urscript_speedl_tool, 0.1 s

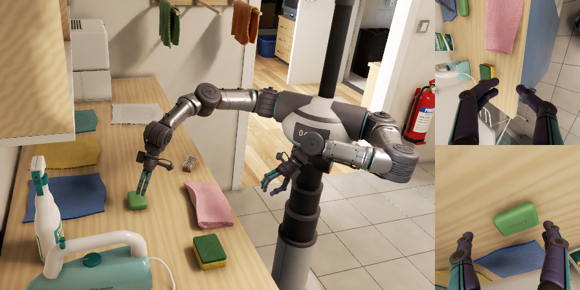R -180 677 1002, -25 97 -3, -6 -4 -100, 83, tips 0 -50 96, 8 49 97, -8 49 97. L 178 610 900, -59 79 -16, 76 61 22, 21, tips 0 17 96, 8 -16 97, -8 -16 97. Camera 740, 3 47 88, 100 -6 0

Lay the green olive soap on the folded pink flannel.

speedl(in_tool([-0.020, 0.020, 0.004, -0.15, -0.15, -0.88]), a=5) # right
rq_move(0) # right
set_thumb([0.000, 0.000, 0.000]) # right
set_index([0.000, 0.000, 0.000]) # right
set_middle([0.000, 0.000, 0.000]) # right
speedl(in_tool([0.000, 0.000, 0.000, 0.00, 0.00, 0.00]), a=5) # left
rq_move(190) # left
set_thumb([0.000, 0.000, 0.000]) # left
set_index([0.000, 0.000, 0.000]) # left
set_middle([0.000, 0.000, 0.000]) # left
